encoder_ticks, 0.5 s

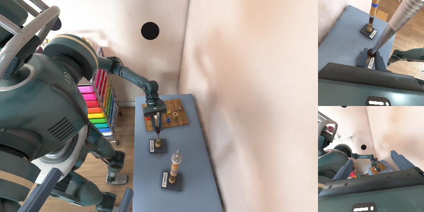R joints 35 47 23 120 -48 84 -17, 318 -230 1358, 13 99 -7, 99 -13 0, 110. L joints 3 49 -23 120 -109 59 -36, 378 152 916, 25 -65 -72, -93 -37 1, 21. Torso joints 476. Camera 427 -281 1626, -7 63 -77, 99 11 0
2447,2581,2310,3414,1501,3001,1853,110,2085,2607,1782,3416,809,2724,1634,21,476

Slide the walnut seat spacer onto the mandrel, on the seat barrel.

2448,2582,2309,3414,1501,3001,1853,110,2049,2553,1744,3303,788,2657,1523,0,476
